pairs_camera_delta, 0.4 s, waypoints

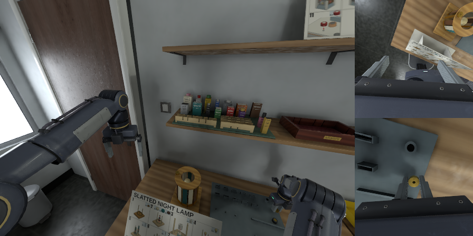R 589 543 703, 0 91 41, 100 -1 2, 23. L -210 145 484, 0 91 41, 100 -2 5, 110. Base. Camera 1592, 0 -91 -41

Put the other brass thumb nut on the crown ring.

R: position x=-129 y=-91 z=-34 rotation rx=-0.1 ry=-20.4 rz=-9.4 grip=-9 | L: position x=-1 y=+0 z=+0 rotation rx=+0.1 ry=+0.0 rz=-0.1 | base forward=+0 left=+0 turn_left=+0.0
